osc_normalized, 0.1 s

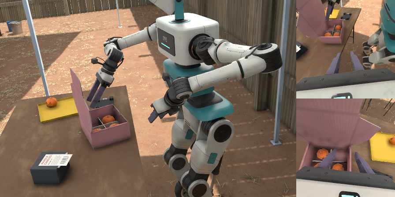R 528 -74 942, 59 0 -81, 0 -100 -1, 76. L 324 286 974, 18 -67 -72, -97 -26 0, 39. Base. Camera 706 1440 1633, -27 -86 -42, -94 34 -9

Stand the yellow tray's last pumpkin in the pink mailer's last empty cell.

[0.007, -0.147, 0.008, -0.001, 0.001, -0.023, -0.19, 0.000, 0.000, 0.000, 0.000, 0.000, 0.000, 0.38, 0.000, 0.000, 0.000]
